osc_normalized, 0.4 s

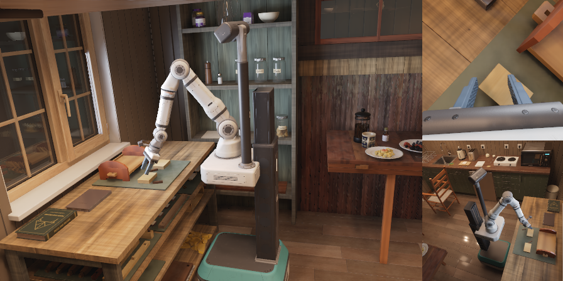R 500 178 88, 43 21 -88, 71 -67 19, 51. Base. Camera -472 1819 839, 31 -90 -31, -95 -31 -7

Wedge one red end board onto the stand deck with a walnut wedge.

[-0.125, -0.007, -0.025, -0.262, 0.132, 0.339, 0.06, 0.000, 0.000, 0.000]
